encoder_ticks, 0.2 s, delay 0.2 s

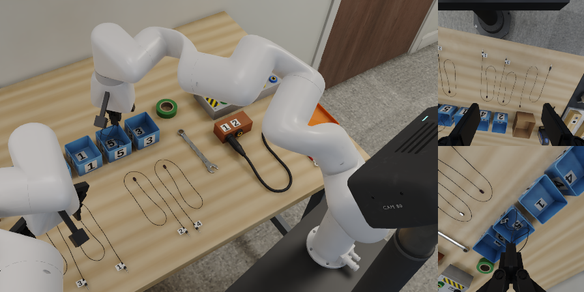R joints 45 37 -32 76 17 72 -110, 641 -89 138, 2 -3 -100, 84 55 0, 0. L joints 69 -30 -43 126 -20 78 -146, 421 232 230, 0 0 -100, 0 100 0, 89. Camera -112 459 1193, 38 -50 -78, -71 -70 11
2563,2464,1685,2915,2242,2866,797,0,2830,1709,1554,3480,1815,2930,386,89

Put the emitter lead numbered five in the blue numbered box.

2570,2500,1678,2954,2298,2811,983,4,2830,1709,1554,3480,1815,2930,386,89
